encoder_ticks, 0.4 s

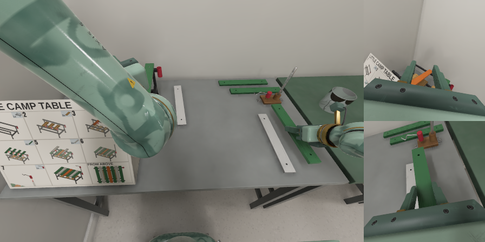R joints -14 74 2 113 54 -42 -134, 483 -455 72, 70 3 -72, 3 -100 -1, 39. L joints 150 -4 -133 133 126 -143 34, 459 164 376, 81 59 1, 59 -81 1, 43. Torso joints 291. Base. Camera 161 -4 540, 63 -3 -78, -4 -100 0
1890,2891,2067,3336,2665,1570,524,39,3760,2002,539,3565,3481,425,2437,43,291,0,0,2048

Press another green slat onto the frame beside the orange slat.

2172,2714,1903,3419,2598,1184,779,29,3761,2002,539,3566,3481,425,2437,43,291,0,0,2048
